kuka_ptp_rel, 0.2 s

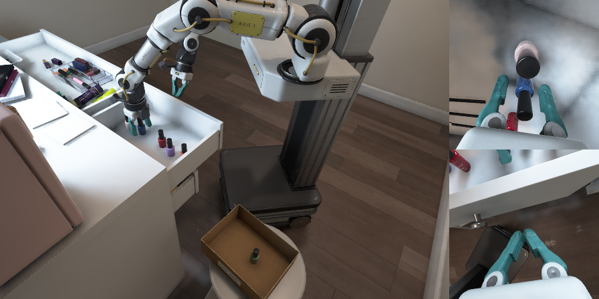R joints 13 51 19 125 -17 -12 -31, 411 -83 682, 30 30 -91, 71 -71 0, 0. L joints -8 74 10 67 -15 40 -22, 543 57 640, 0 0 -100, -71 -71 0, 49. Torso joints 561. Camera 376 801 1252, -13 -70 -71, -99 14 4

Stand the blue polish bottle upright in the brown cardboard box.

L: PTP_REL {A1 -0.04, A2 -0.16, A3 -0.04, A4 0.30, A5 -0.01, A6 -0.16, A7 0.10}
L: GRIP(9.5)
